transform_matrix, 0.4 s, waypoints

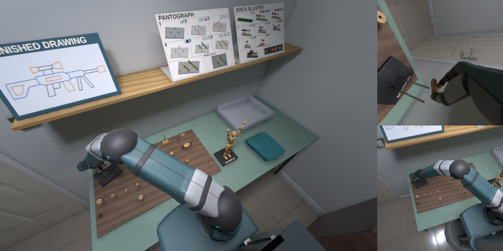R 628 443 198, 66 -14 -74, 10 99 -10, 5, tips 16 32 124, 15 62 126, 6 44 66. Base. Head -28 47. Camera 11 136 947, 61 -32 -73, -46 -89 0
matrix: -0.748 0.097 0.657 0.628 0.006 0.990 -0.140 0.443 -0.664 -0.100 -0.741 0.198; gripper: 0.005; thumb: 0.016 0.032 0.124; index: 0.015 0.062 0.126; middle: 0.006 0.044 0.066
base: 0.000 0.000 0.000
head: -0.481 0.818

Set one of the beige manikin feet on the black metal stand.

matrix: -0.743 0.096 0.662 0.628 0.006 0.991 -0.137 0.443 -0.669 -0.098 -0.737 0.185; gripper: 0.000; thumb: 0.017 0.039 0.123; index: 0.016 0.054 0.124
